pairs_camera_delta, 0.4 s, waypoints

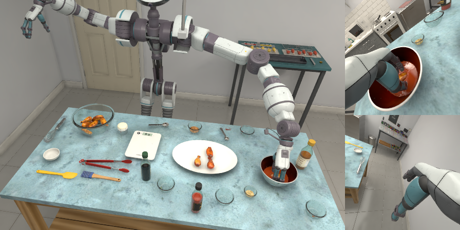R -878 -538 1665, -3 80 60, -54 49 -68, 119, tips 21 -14 152, 30 130 154, 6 130 155. L 531 310 1321, -3 79 61, 18 -60 78, 32, tips 22 -31 153, 30 -84 155, 6 -84 155. Base. Camera 1060, 3 -79 -61

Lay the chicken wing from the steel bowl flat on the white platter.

R: position x=+0 y=+0 z=+0 thumb thumb_x=+0 thumb_y=+0 thumb_z=+0 index index_x=+0 index_y=+0 index_z=+0 middle middle_x=+0 middle_y=+0 middle_z=+0 | L: position x=-1 y=+3 z=-6 rotation rx=+0.1 ry=+0.0 rz=+0.0 grip=-17 thumb thumb_x=+1 thumb_y=-10 thumb_z=-2 index index_x=+0 index_y=+6 index_z=-1 middle middle_x=+0 middle_y=+3 middle_z=-1 | base forward=+0 left=+0 turn_left=+0.0
